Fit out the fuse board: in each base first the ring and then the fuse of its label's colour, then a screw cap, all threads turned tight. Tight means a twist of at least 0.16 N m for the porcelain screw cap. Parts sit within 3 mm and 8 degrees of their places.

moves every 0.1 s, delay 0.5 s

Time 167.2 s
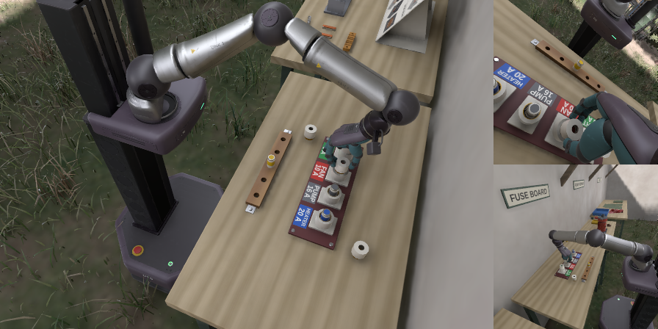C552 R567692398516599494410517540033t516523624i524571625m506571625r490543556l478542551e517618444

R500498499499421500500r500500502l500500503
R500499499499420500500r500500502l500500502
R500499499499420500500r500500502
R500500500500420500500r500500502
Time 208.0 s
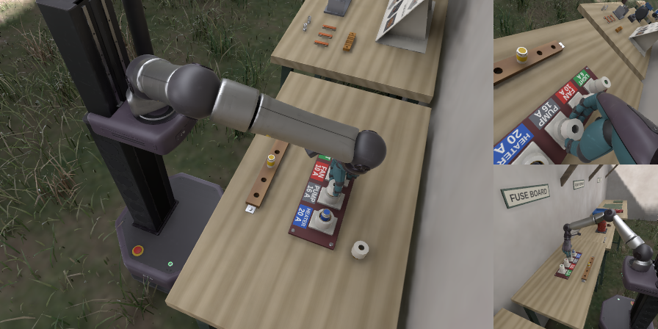C552 R560692379494598480525521594029t514525624i524570625m506569625r491540561l480539555e477607373

R499499499499578500500
R498499499499577499500
R498499500499577499500t505521494r499501499l500501499
R498498500499577500500e540501578
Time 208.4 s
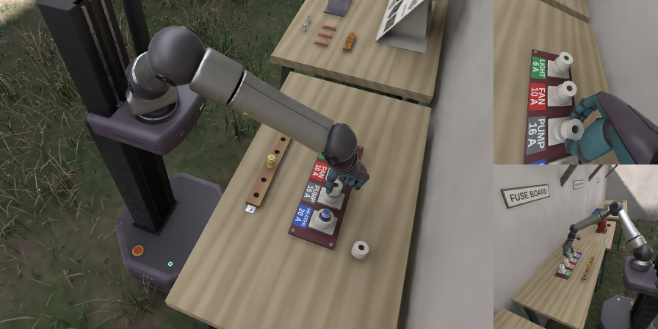C552 R560692379481598491587521543029t514525624i524569625m506569625r490540558l479540553e471593382

R498498500499578500500
R498498500499579501500r500502499
R498498501498579501500
R498498501499579501500
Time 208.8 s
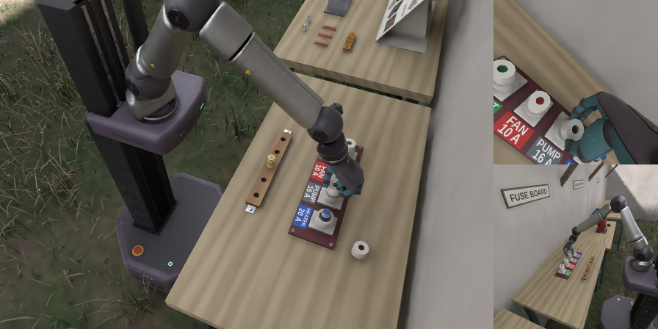C552 R560693379480598509591522464029t514525624i524569625m506569625r490541557l479541552e478582406

R498498502499579501500
R498498502499579501500
R498498502500579501500e532536498
R498499503500579501500
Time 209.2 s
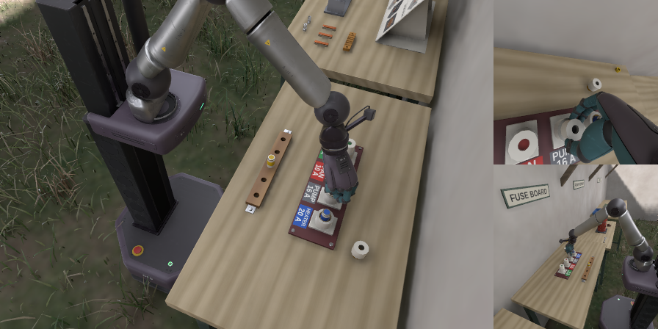C552 R559693379493597521534522409030t514525624i524569625m506569625r490542556l478541551e489583428

R498499503500579500500
R499499503500578500500
R499499503501578500500
R500499502501577500500
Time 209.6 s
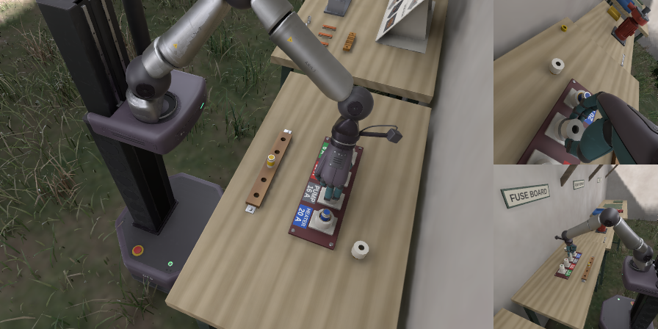C552 R559693379509598520463522410030t514525624i524570625m506569625r490543555l478541551e500592438

R499499502502565500500
R498499501501550500500e513523498
R499499501501534500500e518530516
R499498501500520500500e517529521
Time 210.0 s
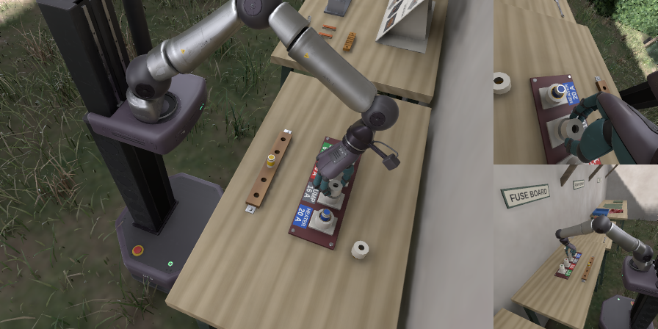C552 R559693379521598504405521477029t515526624i524570625m506569625r490543555l478541551e509603435

hold
R498498500500503499500
hold
hold
